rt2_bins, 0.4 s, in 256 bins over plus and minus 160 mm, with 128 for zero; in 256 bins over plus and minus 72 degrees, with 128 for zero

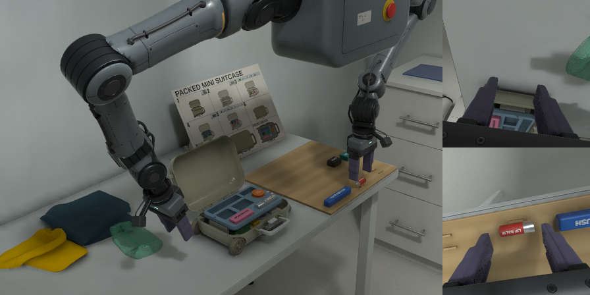R 115 -330 55, 0 0 -100, -2 100 0, 67. L 208 329 117, 1 -37 -93, 100 3 0, 50. Base. Camera -732 1076 877, 66 -63 -41, -70 -71 -4

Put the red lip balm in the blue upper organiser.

0 127 127 115 128 128 128 73 128 128 128 128 128 128 118 128 128 128
